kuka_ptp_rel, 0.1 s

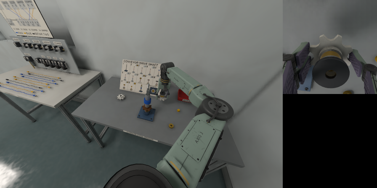R joints 58 96 -88 75 -85 93 -152, 797 -213 95, 0 0 -100, -18 -98 0, 67. Torso joints 604. Base. Camera 241 -6 603, 76 -5 -65, -7 -100 0

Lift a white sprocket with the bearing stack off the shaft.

PTP_REL {A1 0.11, A2 -0.94, A3 -0.75, A4 0.28, A5 -0.73, A6 -0.98, A7 0.12}
GRIP(59.3)
